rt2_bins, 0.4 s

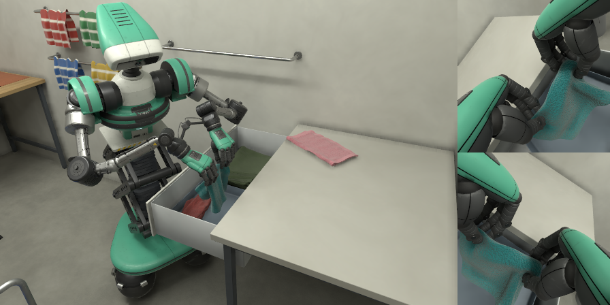R 525 67 258, -4 21 -98, 83 56 9, 12, tips 16 34 124, 21 61 125, 4 61 125, -13 58 121, -28 59 109. L 481 155 265, -1 1 -100, -100 -3 1, 3, tips 20 -40 123, 23 -59 126, 4 -56 125, -13 -51 122, -27 -53 110. Base. Camera 1454 -457 976, -72 48 -50, 57 82 -4

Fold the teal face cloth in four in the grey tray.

0 122 119 108 130 137 134 255 128 128 128 128 128 128 128 128 128 128 128 128 128 128 128 120 116 107 128 128 136 255 128 128 128 128 128 128 128 128 128 128 128 128 128 128 128 128 128 128
